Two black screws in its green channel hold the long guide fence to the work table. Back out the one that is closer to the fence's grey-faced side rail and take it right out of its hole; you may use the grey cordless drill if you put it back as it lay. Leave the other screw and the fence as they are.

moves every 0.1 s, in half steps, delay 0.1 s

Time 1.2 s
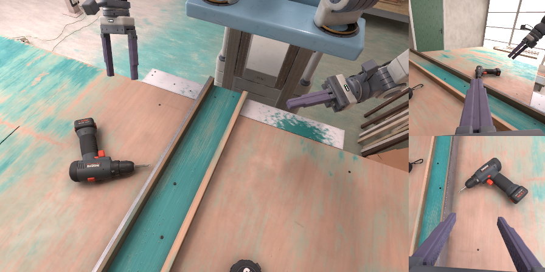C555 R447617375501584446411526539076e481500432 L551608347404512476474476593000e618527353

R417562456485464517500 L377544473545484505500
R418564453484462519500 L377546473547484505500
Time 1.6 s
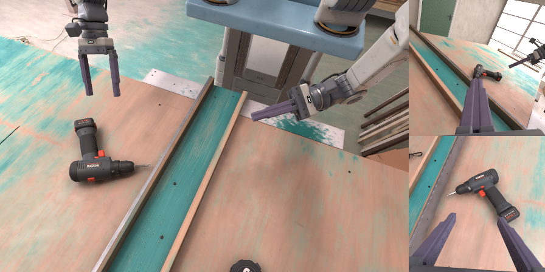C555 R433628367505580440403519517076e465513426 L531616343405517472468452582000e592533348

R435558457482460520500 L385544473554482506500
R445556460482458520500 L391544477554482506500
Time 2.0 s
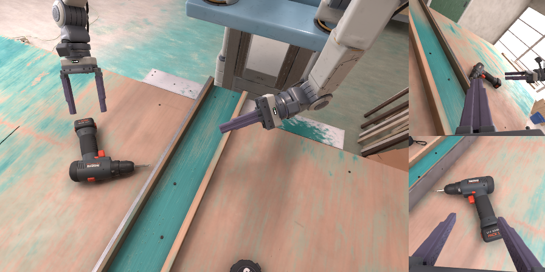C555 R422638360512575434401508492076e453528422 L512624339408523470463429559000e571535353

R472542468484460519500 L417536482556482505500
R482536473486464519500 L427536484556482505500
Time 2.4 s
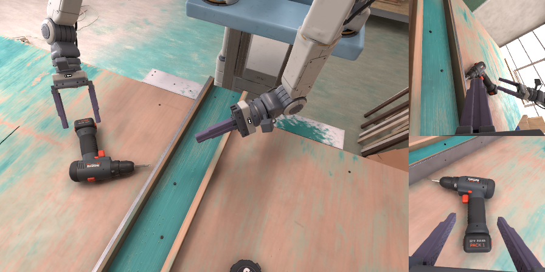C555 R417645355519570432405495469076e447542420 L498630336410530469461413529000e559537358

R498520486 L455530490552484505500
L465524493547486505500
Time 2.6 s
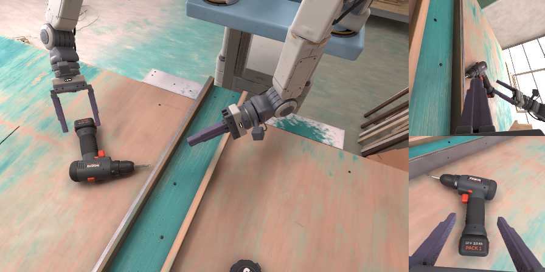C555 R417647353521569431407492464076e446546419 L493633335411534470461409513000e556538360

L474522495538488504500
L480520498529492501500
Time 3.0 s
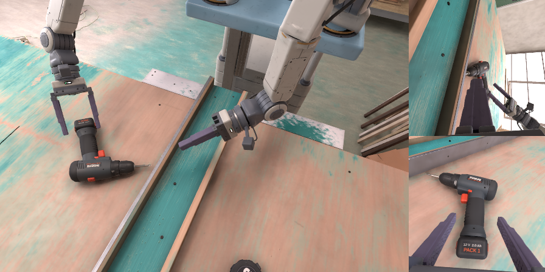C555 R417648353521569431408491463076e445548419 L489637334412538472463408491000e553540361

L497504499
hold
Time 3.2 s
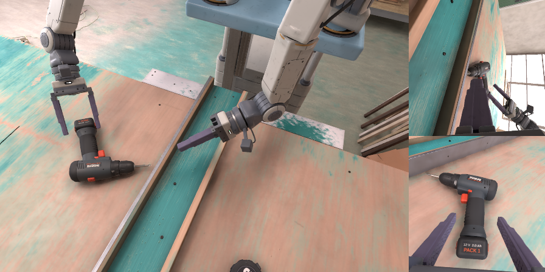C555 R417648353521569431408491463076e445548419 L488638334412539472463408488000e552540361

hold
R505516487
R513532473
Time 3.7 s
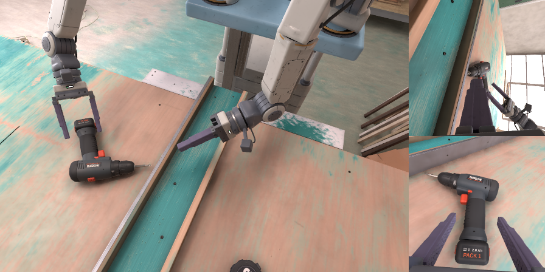C555 R418651350521569431408491463076e445549417 L488638334412539472463408488000e552541361

R517552456
R513544462
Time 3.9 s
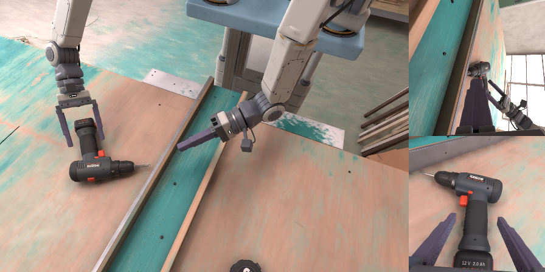C555 R420656346522569431408492463076e446554415 L488638334412539472463408488000e552541361

R510532472
R507522480
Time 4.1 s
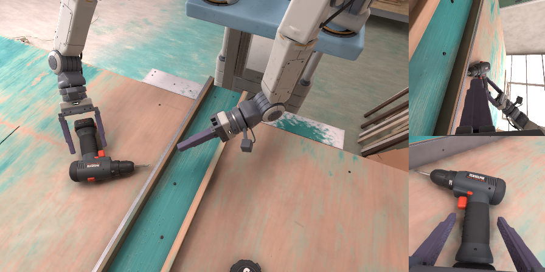C555 R421659343521569431408492463076e446558412 L488638334412539472463408488000e552541361

R504512488
R502506495
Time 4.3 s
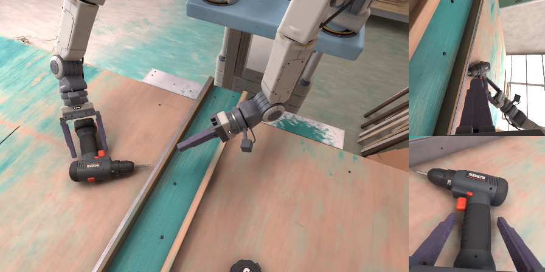C555 R421661341521569431408491463076e447560411 L488638334412539472463408488000e552541361

hold
hold
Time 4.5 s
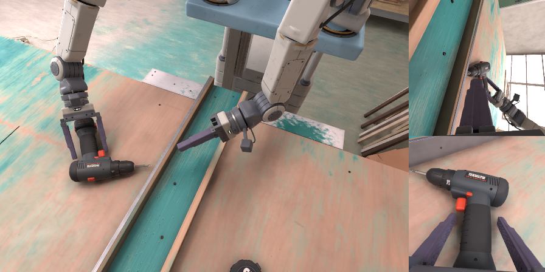C555 R421662341521569431408491463076e447561410 L488638334412539472463408488000e552541361

hold
R500500500500500500460
R500500500500500500460
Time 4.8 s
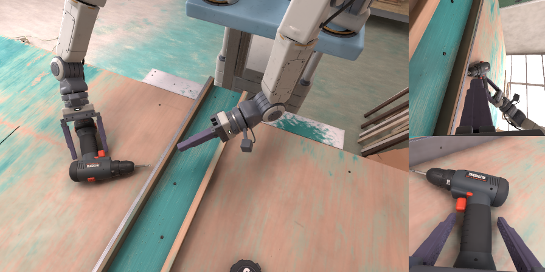C555 R421662341521569431407491463076e447561410 L488638334412539472463408488000e552541361

R500500500500500500460
R500500500500500500490
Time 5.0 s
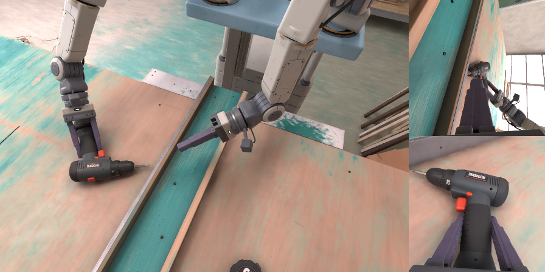C555 R421662341521569431407491463043e447561410 L488638334412539472463408488000e552541361

R500500500500500500490
R500500500500500500490
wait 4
R500482500499498503500
R500462500498498505500
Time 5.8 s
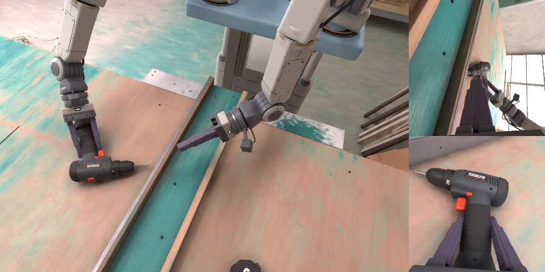C555 R421662341521569431407491463043e447561410 L488638334412539472463408488000e552541361

R500430496496496510500
R501400491493496514500
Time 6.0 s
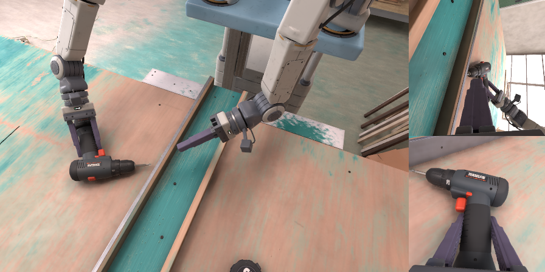C555 R422660341520570431408489462043e447559410 L488638334412539472463408488000e552541361

R504378490488492522500
R508368484482490531500
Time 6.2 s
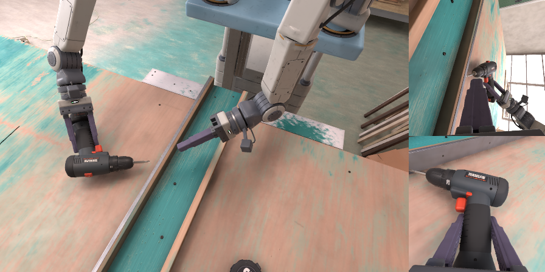C555 R422651340518570430409484461043e449552411 L488638334412539472463408488000e552541361

R521372476476486542500
R537386470475484549500
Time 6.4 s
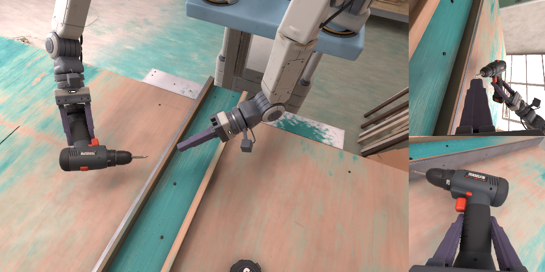C555 R422641339513568427413473460043e451543411 L488638334412539472463408488000e552541361

R557402464472484554500
R569408463473482556500
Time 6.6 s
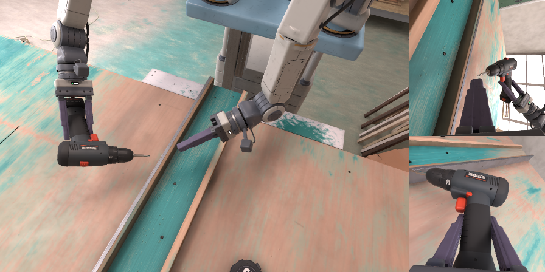C555 R425632336506564423420457458043e456534412 L488638334412539472463408488000e552541361

R582414462473482556500
R591418463473482556500
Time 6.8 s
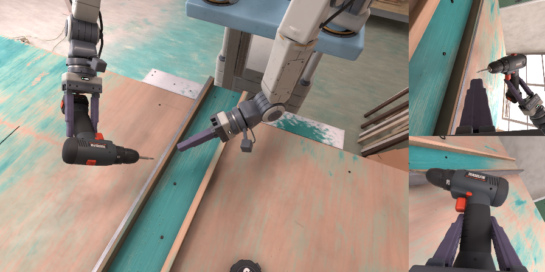C555 R431625333499558419430442458043e461528411 L488638334412539472463408488000e552541361

R601422467471482557500
R605426472471482557500
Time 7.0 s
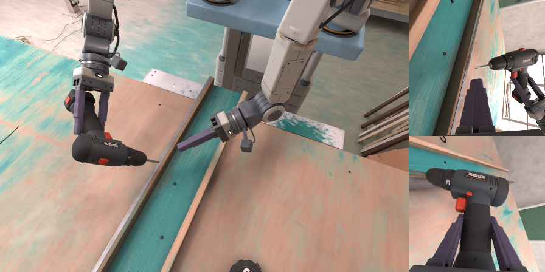C555 R439618329494552415443428460043e467522410 L488638334412539472463408488000e552541361

R606432479472482559500
R604440486472482559500
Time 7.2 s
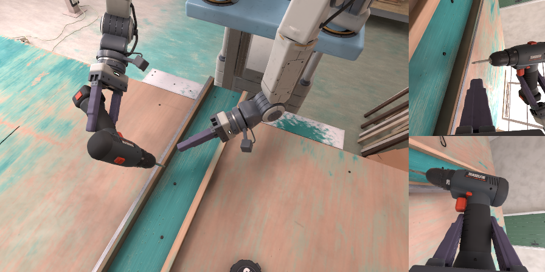C555 R448612327491544411459417463043e473519408 L488638334412539472463408488000e552541361

R602456495471482557500
R597476504473482556500
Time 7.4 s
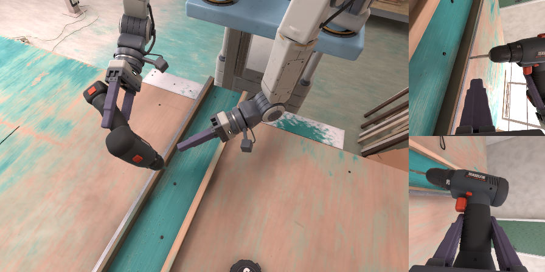C555 R457608326488535407476408468043e478517406 L488638334412539472463408488000e552541361

R585502513474484552500
R571526516478486546500
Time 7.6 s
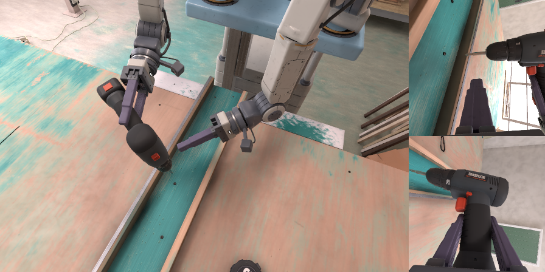C555 R465606326488527404493404474043e481517403 L488638334412539472463408488000e552541361

R549538515483490533500
R528538510489494520500
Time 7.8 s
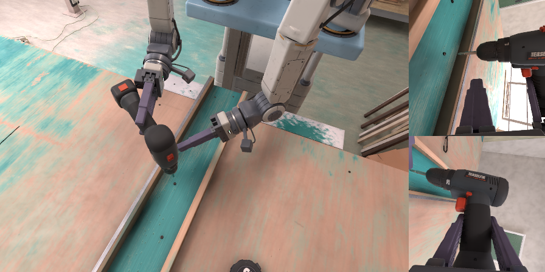C555 R470609327488519403507402480043e482522398 L488638334412539472463408488000e552541361

R512524504
R503510503496498502500
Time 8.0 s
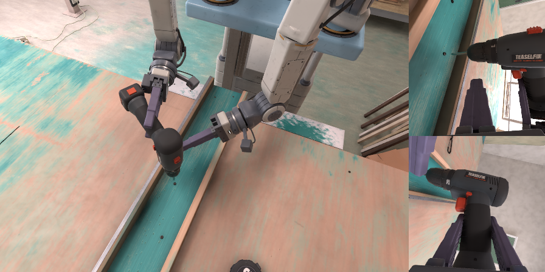C555 R473613328489516402513402482043e482528394 L488638334412539472463408488000e552541361

hold
hold
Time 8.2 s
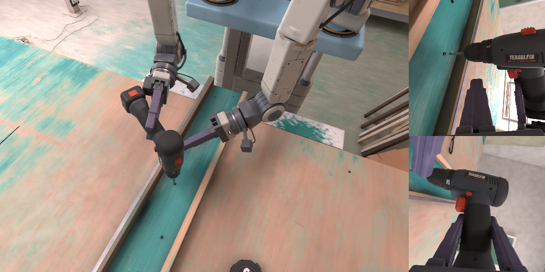C555 R473614328489516402514402483043e481530393 L488638334412539472463408488000e552541361

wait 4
R500494500
hold
hold
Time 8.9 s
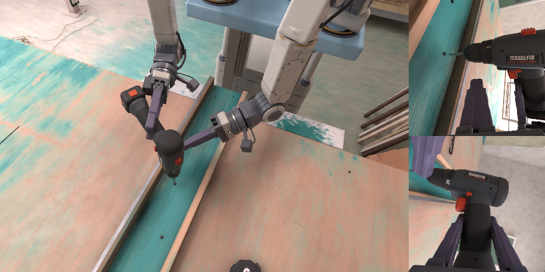C555 R473614328490516402513402483043e481530393 L488638334412539472463408488000e552541361

R502500499
R504504498
R504506500
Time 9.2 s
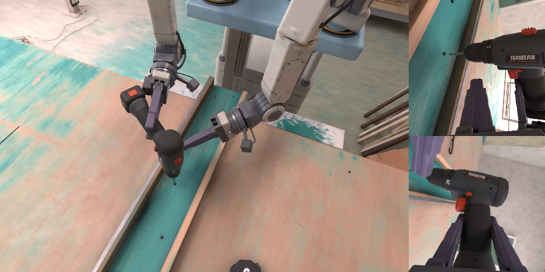C555 R473614328490516402513402483043e481530393 L488638334412539472463408488000e552541361

R503504501
R501502502
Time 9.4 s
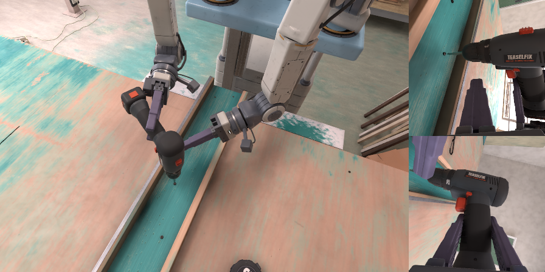C555 R473615328490516402513402483043e481531392 L488638334412539472463408488000e552541361

R500502500
R500502500
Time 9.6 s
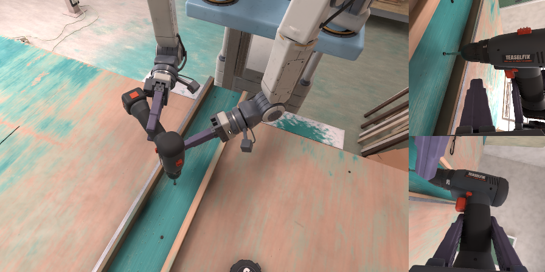C555 R473616328490516402513402483043e481532392 L488638334412539472463408488000e552541361

R500502500
R501502502
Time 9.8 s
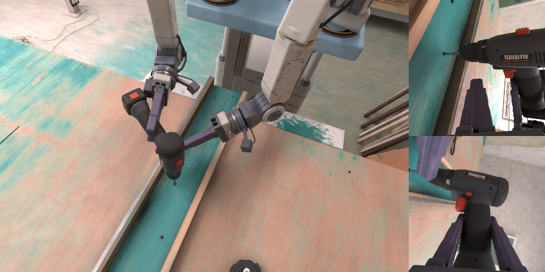C555 R473616328490516402513402483043e480532392 L488638334412539472463408488000e552541361

R501502502
hold
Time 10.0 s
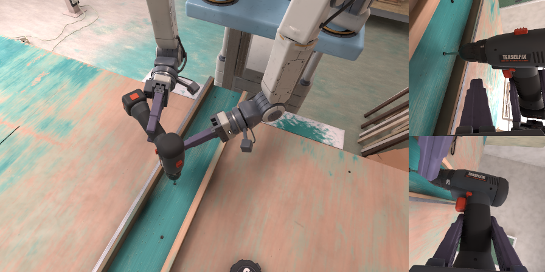C555 R473617328490516402513402483043e480533391 L488638334412539472463408488000e552541361

hold
R500498500
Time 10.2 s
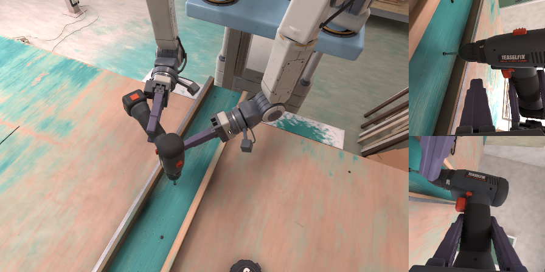C555 R473617328490516402513402483043e480534391 L488638334412539472463408488000e552541361

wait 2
R503502501 L483494494
R503508501 L465488488
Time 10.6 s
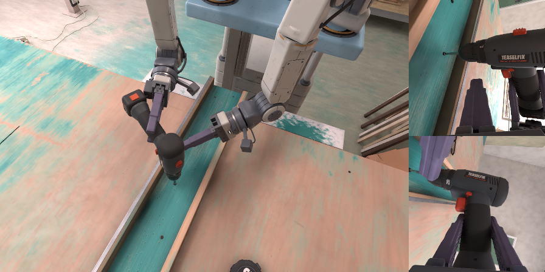C555 R473617328490516402513402483043e480534391 L488638334412539472463408488000e552541361

R503514503500500500500 L448482482
R503518503503500501500 L442480480
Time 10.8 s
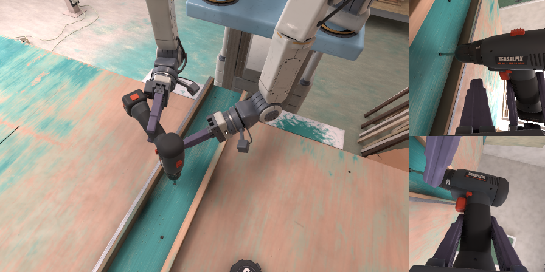C555 R473617328490515402513402484043e480534391 L485637333412539472463408488000e551540362

R505520502505500502500 L449480482500498500500
R504522500 L462478485
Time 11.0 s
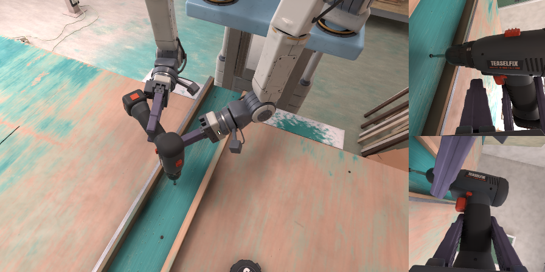C555 R473617329490514402513402484043e480535391 L480635331412539472463408488000e550540363

L478480489
L489482494
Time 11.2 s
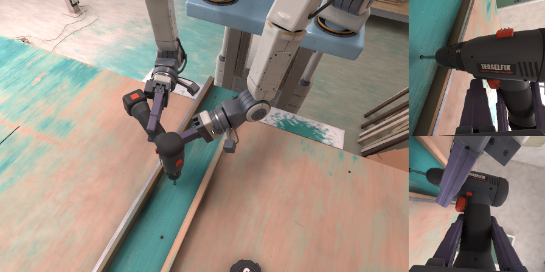C555 R473617329489514402513402485043e479535391 L477633330412539471463408488000e549539365

R506522498508500503500 L497486497
L497484499500500500500
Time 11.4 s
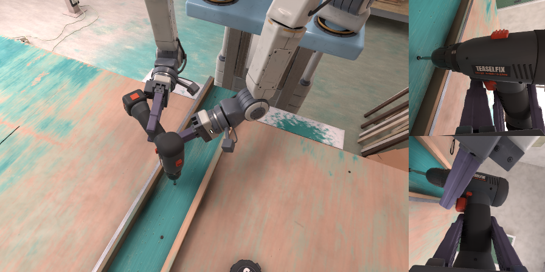C555 R473617329489514402513402485043e479535391 L476632330413539471463408488000e549538365

L497486499
L497488499
